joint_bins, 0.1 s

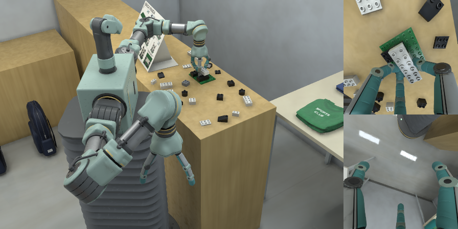R joints 170 80 -131 117 -135 164 118, 277 -440 1246, 0 0 -100, 89 46 0, 142, tips 0 -82 147, 71 41 147, -71 41 147. L joints 67 87 -69 94 -126 107 7, 371 575 1005, 0 1 -100, 84 55 1, 18, tips 0 36 146, 5 -5 145, -5 -5 145. Torso joints 435. Base. Camera 371 -1242 2048, -7 80 -59, 100 5 -5

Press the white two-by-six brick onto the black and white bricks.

128 128 128 128 128 128 128 255 128 128 128 128 128 128 128 128 128 128 128 128 128 128 128 128 43 128 128 128 128 128 128 128 128 128 128 128 128 128
